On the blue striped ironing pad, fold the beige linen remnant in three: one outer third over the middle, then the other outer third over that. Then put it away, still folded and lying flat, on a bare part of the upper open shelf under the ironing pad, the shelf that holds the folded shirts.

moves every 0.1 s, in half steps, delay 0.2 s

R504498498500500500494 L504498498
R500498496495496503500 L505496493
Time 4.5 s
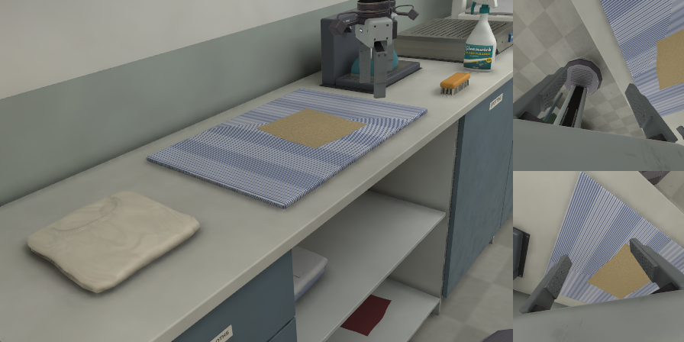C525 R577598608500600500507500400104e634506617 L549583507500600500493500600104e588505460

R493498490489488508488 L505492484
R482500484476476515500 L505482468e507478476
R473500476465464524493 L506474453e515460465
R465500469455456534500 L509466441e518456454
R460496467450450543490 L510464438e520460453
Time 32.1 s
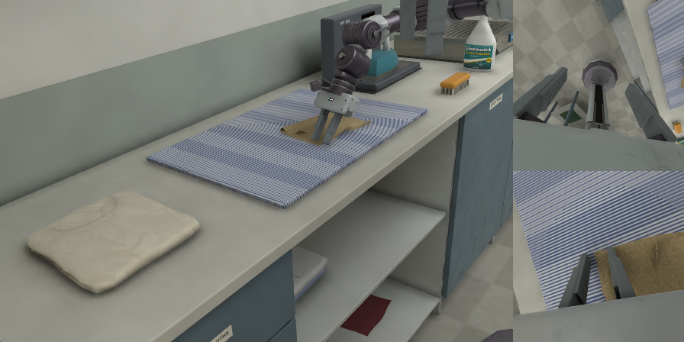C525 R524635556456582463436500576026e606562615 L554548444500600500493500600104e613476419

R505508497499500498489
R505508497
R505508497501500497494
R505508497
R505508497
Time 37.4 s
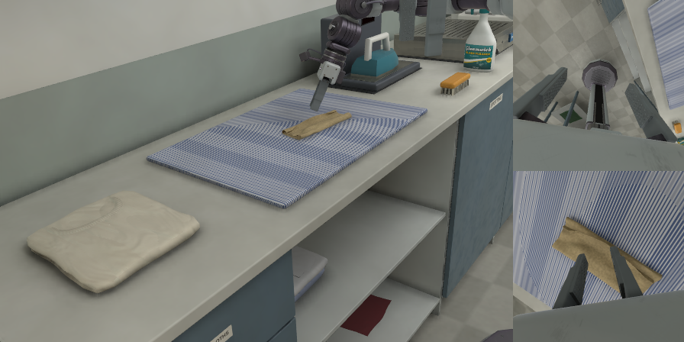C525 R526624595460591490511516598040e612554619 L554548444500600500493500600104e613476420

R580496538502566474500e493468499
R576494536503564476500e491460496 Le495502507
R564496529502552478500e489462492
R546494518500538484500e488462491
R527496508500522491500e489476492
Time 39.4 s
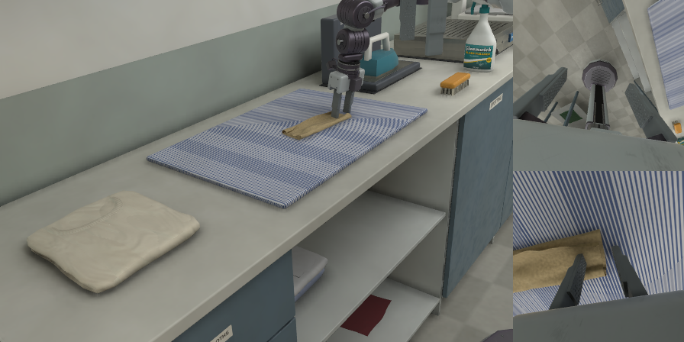C525 R546636609486598512573502568042e609544618 L554547444500600500493500600104e614476420

R500508496500500500493
R499508494
R500508496499500498490
R499508494
R499508494500500500490
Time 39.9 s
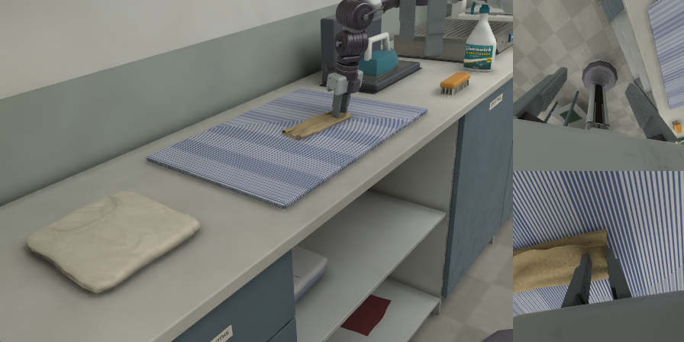C525 R544637608485598511573504568023e608545617 L554548444500600500493500600104e613476420

R497508495
R499508494498500501494
R499508494498500501496
R497510495
R497510495
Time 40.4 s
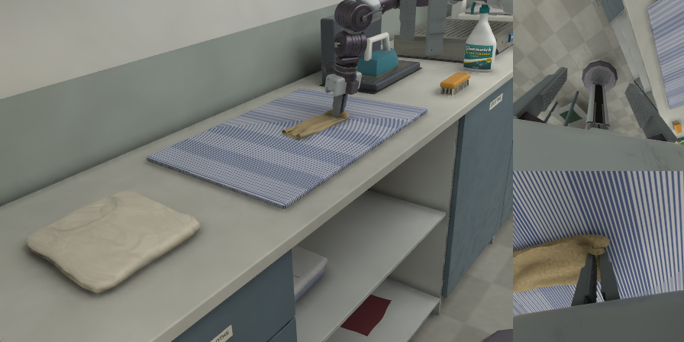C525 R543637606484598509573505568008e607545616 L554548444500600500493500600104e613476420

hold
R500508496
hold
hold
hold
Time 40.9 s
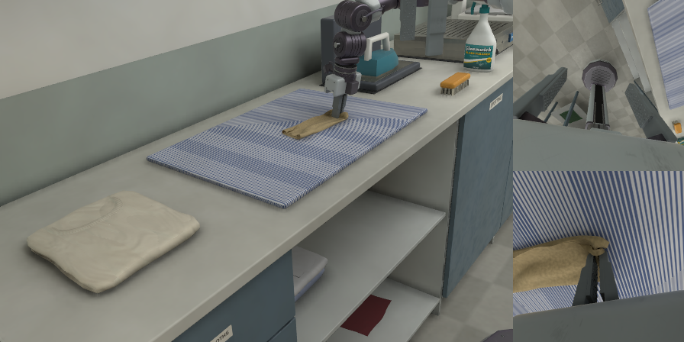C525 R543637606485598509573505568007e607545616 L554548444500600500493500600104e613476420

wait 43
R500506496499500503500
R500498496497500504500
R500488496496500505500
R498470496493500508500
R500454496491500509500
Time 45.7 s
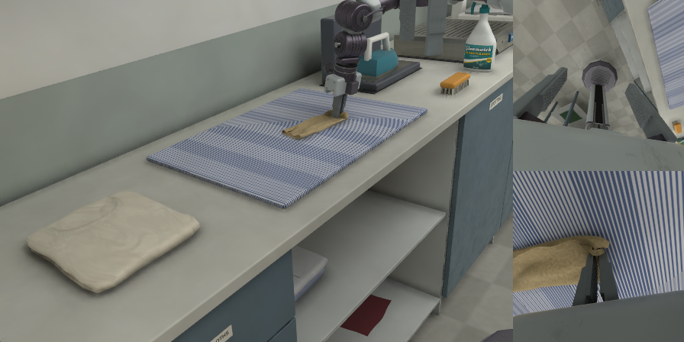C525 R543637606483598509573506568006e608545617 L554548444500600500493500600104e613476420

R502456495493500508500 L507498496
R502468495496500505500
R501482497497500504500
hold
hold
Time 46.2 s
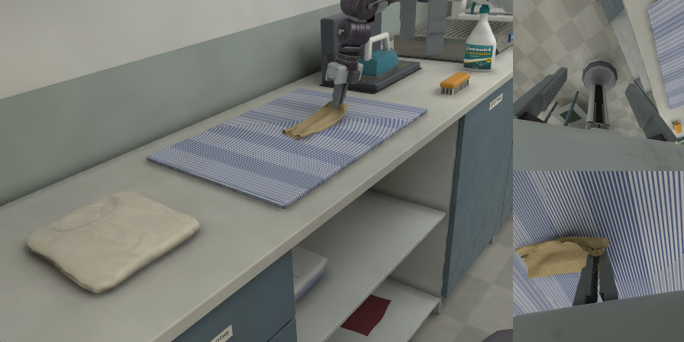C525 R542630605478597503572514567006e613544620 L554547444500600500493500600104e614476420

hold
R504498498
hold
hold
R502498499
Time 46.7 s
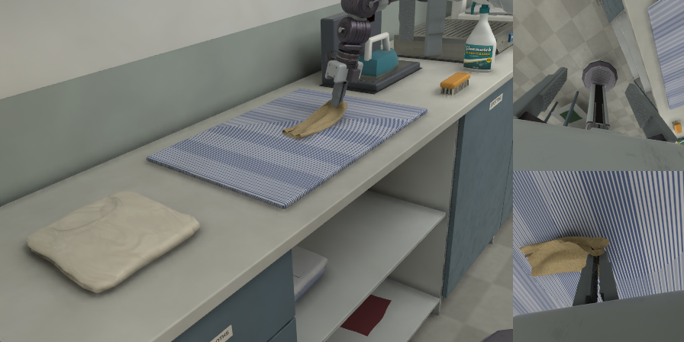C525 R542628605477597502572516567006e614543620 L554548444500600500493500600104e614476420

hold
R502498499
hold
hold
R504486498494500506500
R504472500489500513500
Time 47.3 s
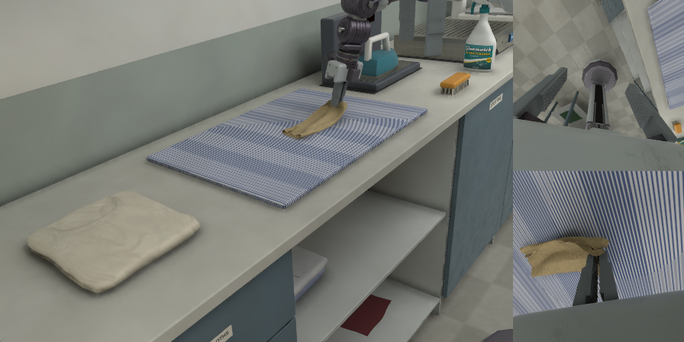C525 R542628605477597502572516567006e614543620 L554548444500600500493500600104e614476420

R507452501480500522500
R505434497473498530500
R501422481472498531500
R493420463472496529500
R483422439477494524500
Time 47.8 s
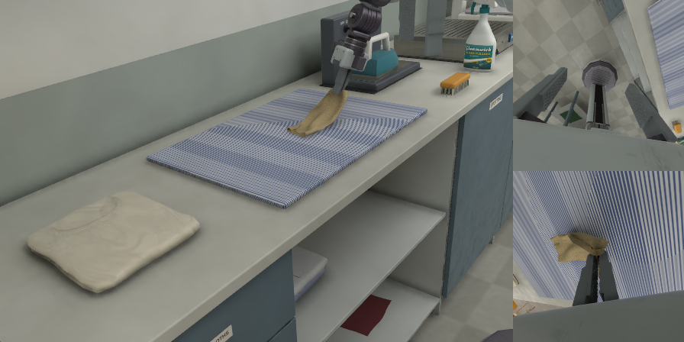C525 R542618605460591487567538563006e627545626 L554548444500600500493500600104e614476420

R478426426482492521500
R477426419484492520500
R478428418483492518500
R484432411483492518500
R491442405483492518500
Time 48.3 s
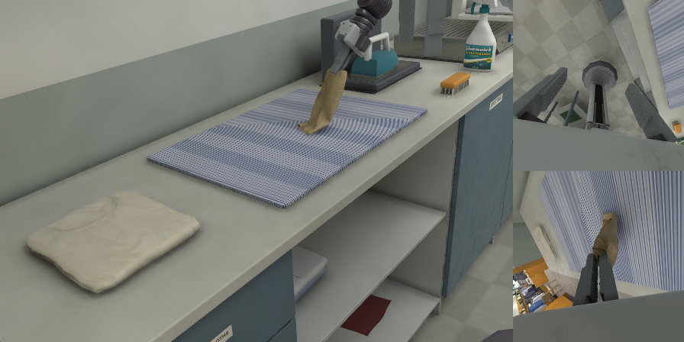C525 R537598588444577469553562558006e636545628 L554548444500600500493500600104e613476420

R499454394483492518500
R504462386483492518500
R507468383482490517500e483494493
R508468380482490517500e473490492
R508472380484492516500
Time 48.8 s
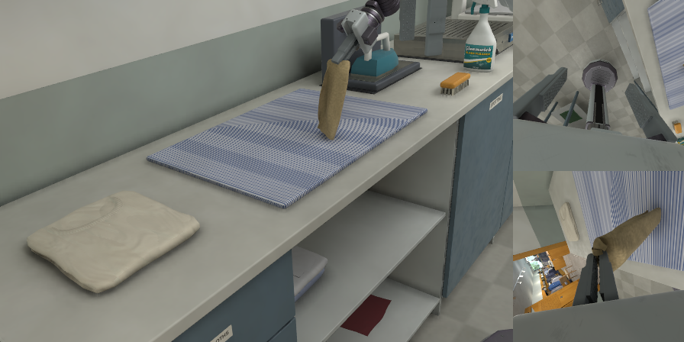C525 R535586562436561454538578550006e634545628 L554548444500600500493500600104e613476420

R508480380485494515500
R505488379486496512500
R501494376485498510500
R501498376486500508500e410496456
R502502378489500508500
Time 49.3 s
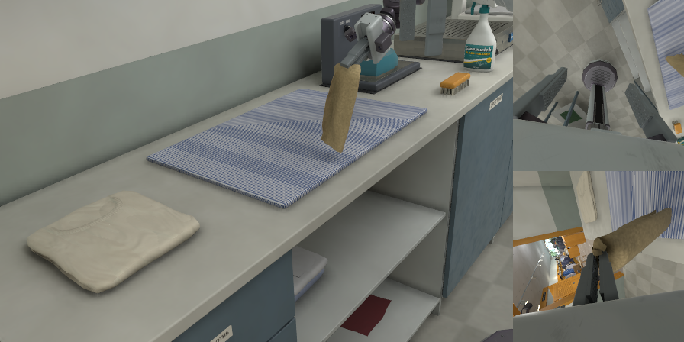C525 R536581531432546443526588540006e623543624 L554548444500600500493500600104e613476419

R502502378490500507500
R500504379489500506500
R500504379489500508500e404524416
R500508382489500508500e415538410
R501512385489500508500e425556409
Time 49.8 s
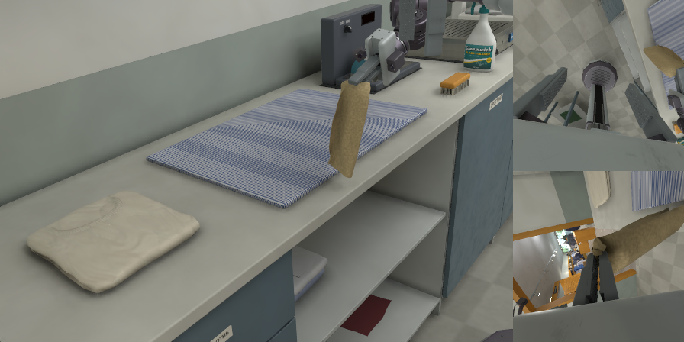C525 R536582499430536439520593531006e597545609 L554548444500600500493500600104e613476419

R501514388490500507500
R502518390490500507500
R501518393489500506500
R502520390488500507500e469586396
R501518393489500508500
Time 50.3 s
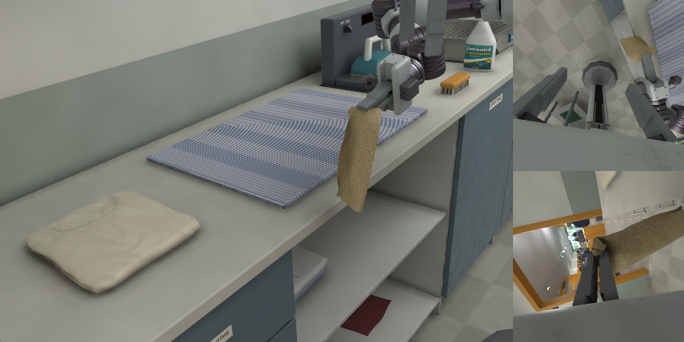C525 R535586469428526436515596522006e578558585 L554548444500600500493500600104e613476419

R500518400491500509500
R500514407490500507500
R500512429492500507500
R500506454e497514449
R500502479
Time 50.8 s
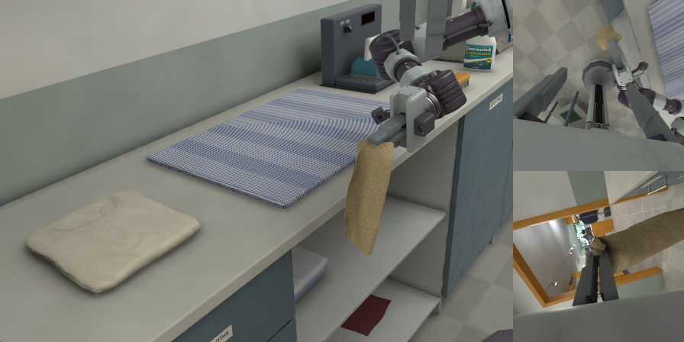C525 R535591443426516434510599513006e573578558 L554548443500600500493500600104e614476420

hold
R502498504498500501500
hold
hold
hold
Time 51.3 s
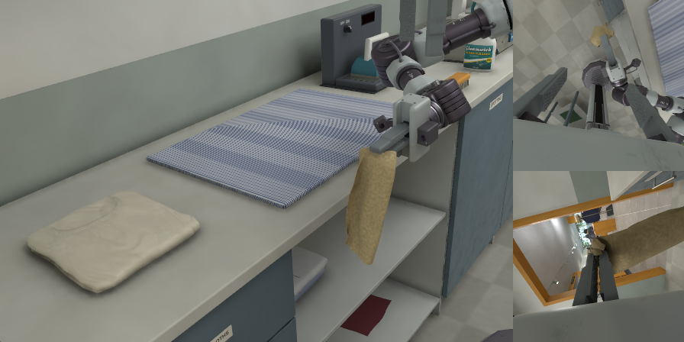C525 R535592439426514434508599512006e573580551 L554548444500600500493500600104e613476419

hold
hold
R502500504
hold
hold
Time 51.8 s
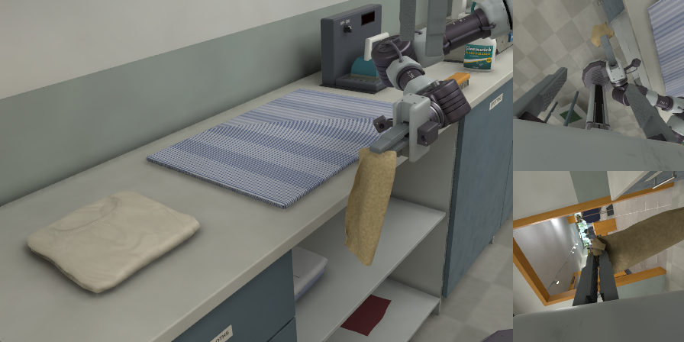C525 R534592439426514434508599512006e573580551 L554548443500600500493500600104e613476419

hold
hold
hold
hold
hold
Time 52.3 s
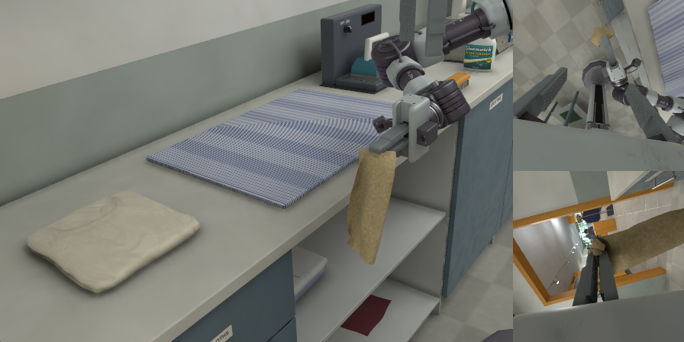C525 R534592439426514434508599512006e573580551 L554548444500600500493500600104e613476419

hold
hold
hold
hold
hold
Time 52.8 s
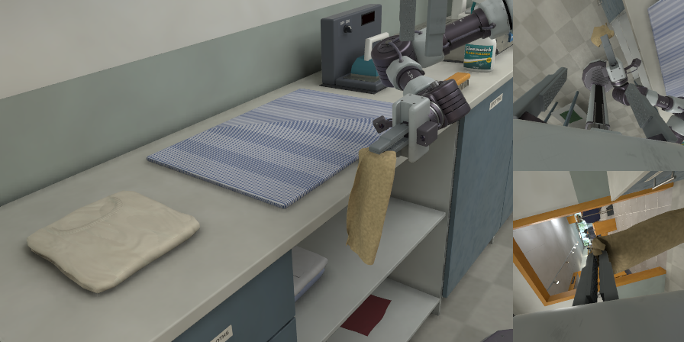C525 R534592439426514434508599512006e573580551 L554548444500600500493500600104e613476419

hold
Re514534501
Re529564503
R504500503e541582500
R504498503e547582495
Re551582488
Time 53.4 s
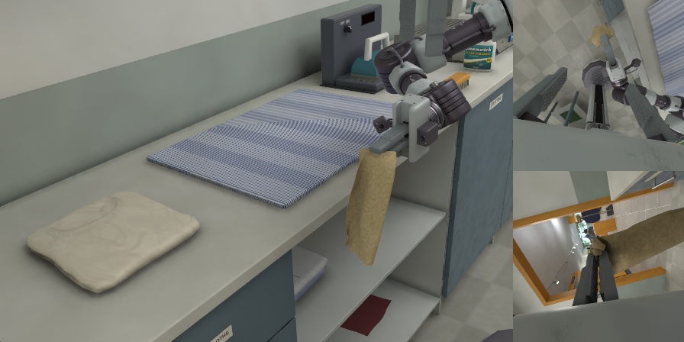C525 R534592439426514434508599512006e576586552 L554548443500600500493500600104e613476419

Re554578482
Re556574474
Re561570469
Re563566461
Re566560455
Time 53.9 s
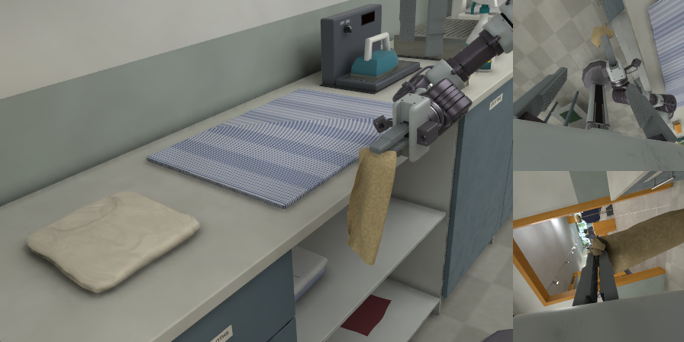C525 R534592439426514434508599512006e589607548 L554548444500600500493500600104e613476419

Re568554449
Re550534462
hold
hold
L502500504
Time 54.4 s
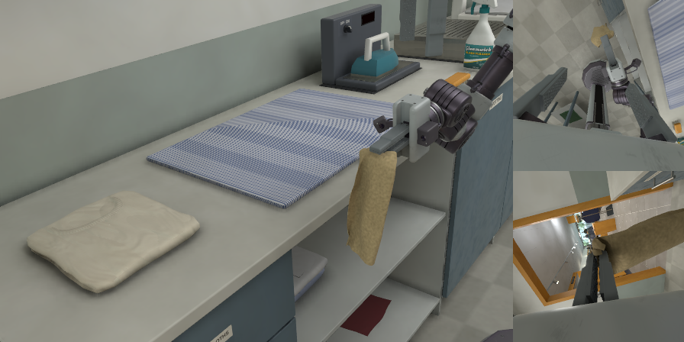C525 R535592439426514434508599512006e605621538 L554548443500600500493500600104e613476420

hold
hold
hold
R503502501 L503502501
R503512501e499514498 L503512501e497514504
R501526502e499528498 L503524501e498528505
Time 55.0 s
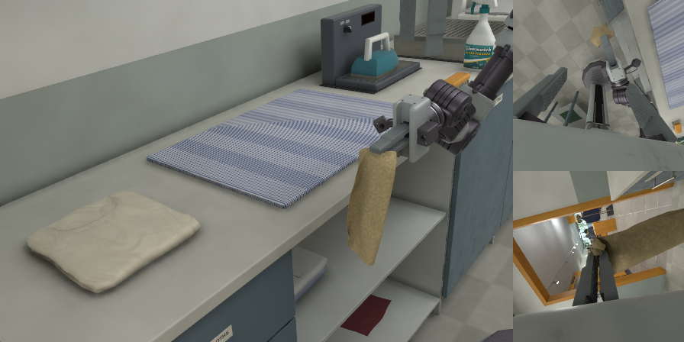C525 R535592439426514434508599512006e606622537 L554548444500600500493500600104e613476419

R501536502e499538498 L504536503e498540505
R503544501e500542500 L504546503e495546498
R503552501e503546501 L504552503e493550495
R503548501e501544502 L503548501e493548499
R503540501e498540501 L503542501e495544503
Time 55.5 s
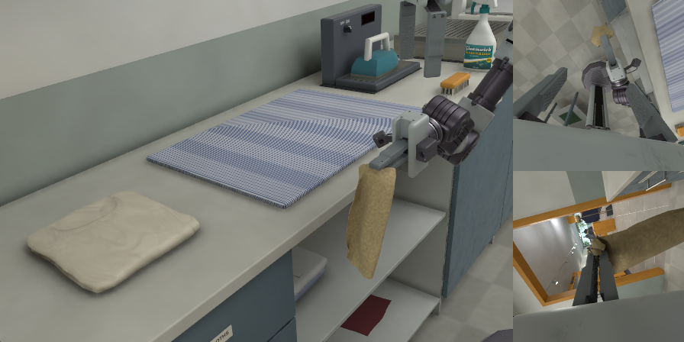C525 R535601439426514434508599512006e606629537 L554557444500600500493500600104e613483419

R504538503e497540499 L503540501e496544502
R502542504e498542501 L504540503e496546502
R501540502e497542499 L504538503e496544505
R501538502e496540497 L501538502e496544505
R503540501e497540499 L501542502e496544505
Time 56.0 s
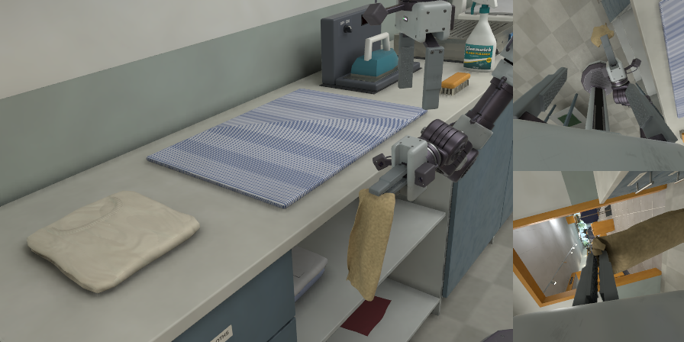C525 R535613439426514434508599512006e607640538 L554569444500600500493500600104e613495418

R503540501e497540499 L503542501e496544502
R503538501e497540499 L503540501e496544502
R503538501e496540497 L503538501e497544504
R503538501e496540497 L504538503e497544504
R503538501e497540499 L504538503e497544504
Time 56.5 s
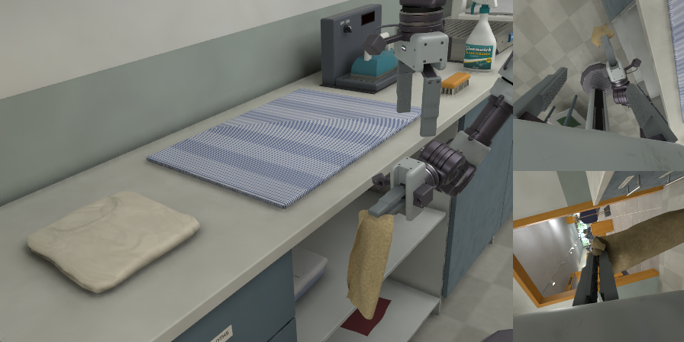C525 R535624439426514434508599512006e607651538 L554580444500600500493500600104e613506418

R503540501e497542499 L503540501e496544505
R501538502e496542497 L503538501e498544508
R501528502e494536497 L501528502e500538512
R503512501e494520497 L501514502e499522510
Re496506497
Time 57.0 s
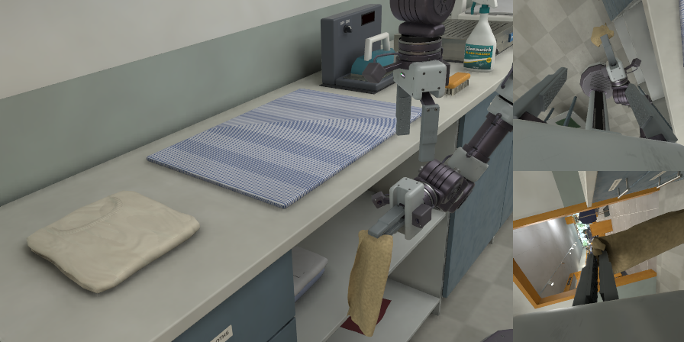C525 R534634439426514434508599512006e607662537 L554590444500600500493500600104e613517419

hold
hold
hold
R509510513498502501500
R518520529496502502500
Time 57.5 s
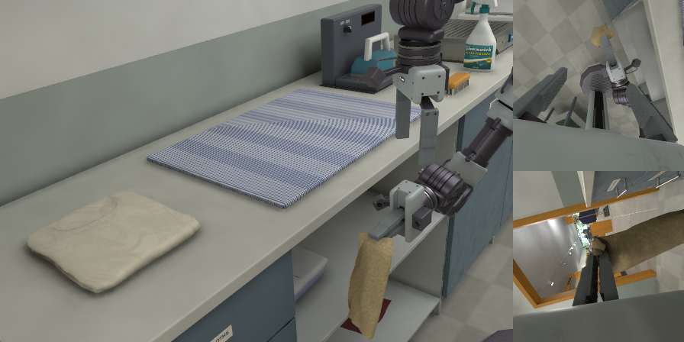C525 R535635439426514434508599512006e606665537 L554591444500600500493500600104e614519420

R534536550495504503500
R543550567492504502500
R551560577490504503500
R554562582489506504500
R548560588489508506500
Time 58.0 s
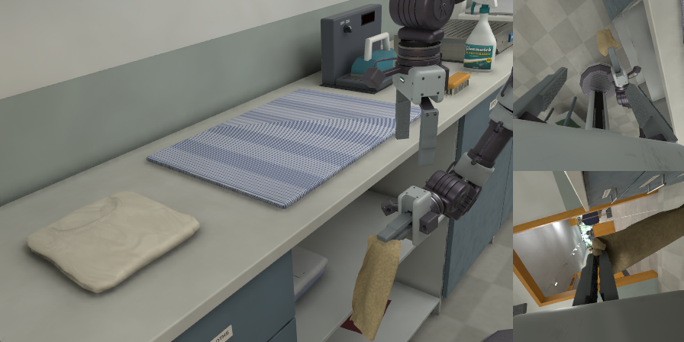C525 R541642448425511435507599508006e616671546 L554591444500600500493500600104e614519420

R536554596491510505500
R519546606492514507500
R507542613495516507500 L503500501
R500540618495518507500
R500536621495520507500
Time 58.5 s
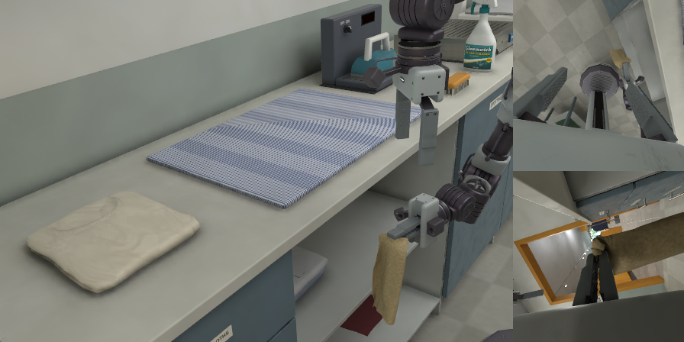C525 R551657472419502441503600499006e638675568 L554591444500600500493500600104e613519420

R501536620497520506500
R501536620497520506500e543472558
R504534621498522508500
R510532620498524508500
R518532620497526506500
